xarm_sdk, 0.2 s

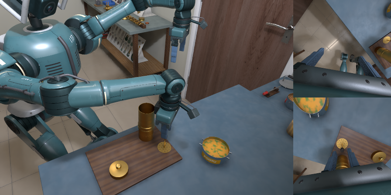R 582 -50 862, 0 0 -100, -1 -100 0, 33. L 508 268 1005, 0 0 -100, 0 -100 0, 110. Base. Camera 710 -527 1397, -31 72 -62, 91 41 2
right.set_servo_cartesian([581.8, -50.1, 862.2, 180.0, -0.1, -0.3])
right.set_gripper_position(252)
left.set_servo_cartesian([508.2, 267.6, 1005.4, 180.0, 0.0, 0.0])
left.set_gripper_position(850)
base.move(0.0, 0.0, 0.0)

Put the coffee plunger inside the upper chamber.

right.set_servo_cartesian([581.8, -50.1, 842.2, 180.0, -0.1, -0.3])
base.move(-0.1, 0.0, 0.0)
